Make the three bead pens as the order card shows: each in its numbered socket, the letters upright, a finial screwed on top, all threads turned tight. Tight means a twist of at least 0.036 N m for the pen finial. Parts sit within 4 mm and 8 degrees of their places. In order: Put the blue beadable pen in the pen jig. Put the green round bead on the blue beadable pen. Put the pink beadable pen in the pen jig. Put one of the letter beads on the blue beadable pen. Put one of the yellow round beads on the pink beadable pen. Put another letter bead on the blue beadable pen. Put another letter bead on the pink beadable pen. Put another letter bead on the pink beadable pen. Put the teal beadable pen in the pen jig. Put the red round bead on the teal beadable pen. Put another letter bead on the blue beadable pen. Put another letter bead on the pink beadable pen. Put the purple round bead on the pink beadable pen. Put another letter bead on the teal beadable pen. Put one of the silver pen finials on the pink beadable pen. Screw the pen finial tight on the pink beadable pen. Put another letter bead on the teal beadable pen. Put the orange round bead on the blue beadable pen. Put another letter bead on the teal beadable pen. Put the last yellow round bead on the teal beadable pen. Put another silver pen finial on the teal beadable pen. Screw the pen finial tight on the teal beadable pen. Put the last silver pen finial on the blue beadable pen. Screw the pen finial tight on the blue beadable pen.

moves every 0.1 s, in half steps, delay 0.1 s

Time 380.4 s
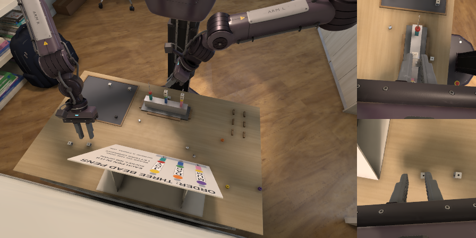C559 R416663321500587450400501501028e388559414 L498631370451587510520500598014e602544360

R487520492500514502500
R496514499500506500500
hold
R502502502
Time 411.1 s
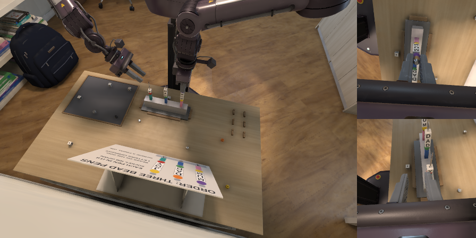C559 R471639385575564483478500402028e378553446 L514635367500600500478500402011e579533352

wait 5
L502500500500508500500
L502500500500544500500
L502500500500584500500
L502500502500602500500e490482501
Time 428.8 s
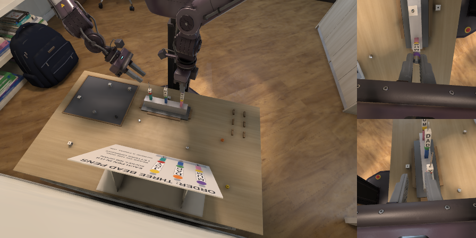C559 R471639385575564483478500402028e378553446 L514635367500600500546500589011e569516356

L502500500500602500500e504506497
L502500502500604500500
L502500502500596500500
L502498502500560500500
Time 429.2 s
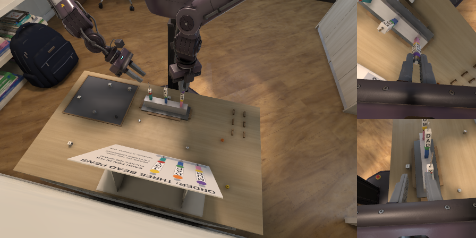C559 R471639385575564483478500402028e378553446 L514635367500600500595500530011e569515357

hold
hold
L502500502500500500500
L502500502500500500510
L502500502500500500509
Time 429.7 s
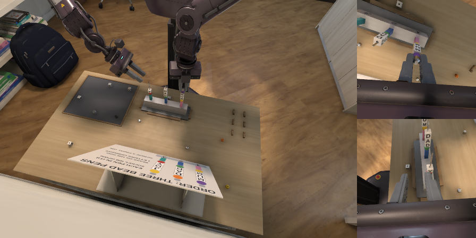C559 R471639385575564483478500402028e378553446 L514635367500600500600500504011e567514357

hold
hold
L502498500500492500500
L502498500500456500500
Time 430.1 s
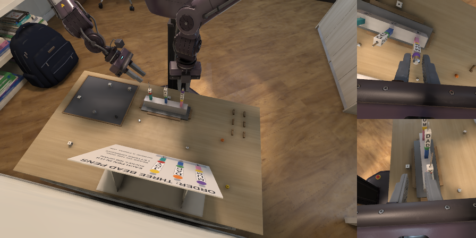C559 R471639385575564483478500402028e378553446 L514635367501600500600499505020e567514357

L502500502500418500500
L502500502498400500500
L502500502498396500500
L502498502500396500500
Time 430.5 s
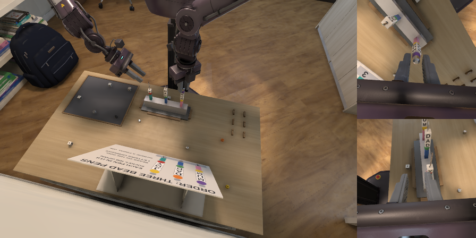C559 R471639385575564483478500402028e378553446 L514635367500600500579500562020e570518356

L502498502500396502500
L502500502498396500500e511520492
L502500502500398500500
L500500502500398500500
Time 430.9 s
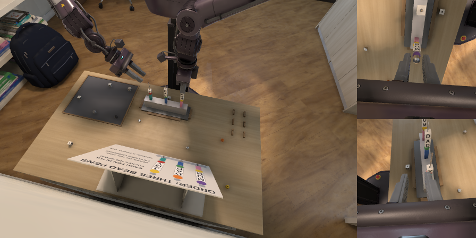C559 R471639385575564483478500402028e378553446 L514635367500600500511500599020e574523354

L502500502500396500500e508518497
L502498502498396500500
L502498502500398500500
L502500502500396500500
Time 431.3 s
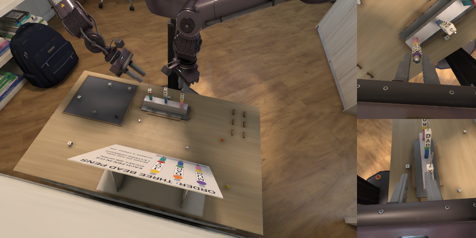C559 R471639385575564483478500402028e378553446 L514635367500600500437500578020e576527353

L502500502500396500500
L502498502500396500500e504516497
L502498502500396500500
L502500502500396498500
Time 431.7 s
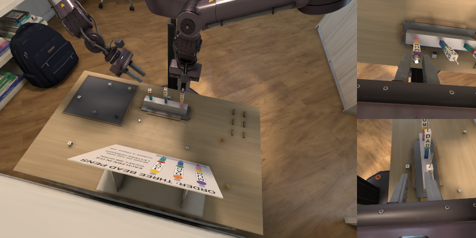C559 R471639384575564483478500402028e378553446 L514635366500600500400500509020e578532352

L502500502500396500500e502516500
L502498500498396500500
L502498502500398500500
L502500502500396500500
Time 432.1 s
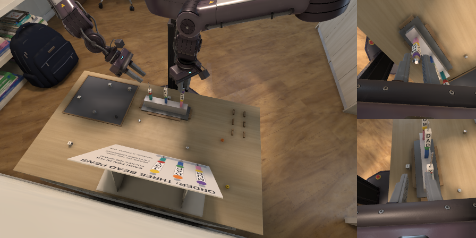C559 R471639385575564483478500402028e378554446 L514635366500600500424500435020e580535352

L502500502500396500500e502514498
L502500502500398500500e494492501
L500500502500396500500e494490501
L502498502500396500500
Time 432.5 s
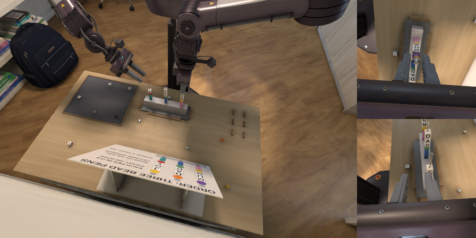C559 R471639385575564483478500402028e378553446 L514635366500600500492500400020e580537352

L502498502500396500500
L504500501500396500500e496500501
L502500500500404500500e492484501
L500498502500442500500
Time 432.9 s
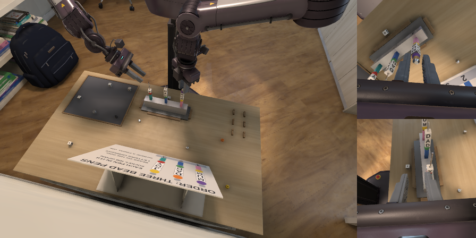C559 R471639385575564483478500402028e378554446 L514635366500600500566500425020e580538352

L503498504500480500500
L502500502
L502500502500500500492
hold
L502498502500500500492
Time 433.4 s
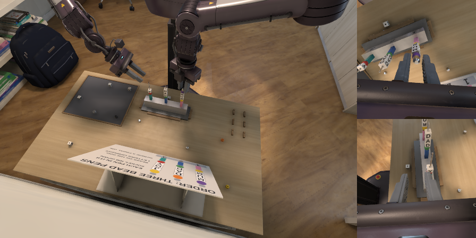C559 R471639385575564483478500402028e378554446 L514635366500600500578500437020e580537352

hold
L502500502500500500494
L502500502500500500495
hold
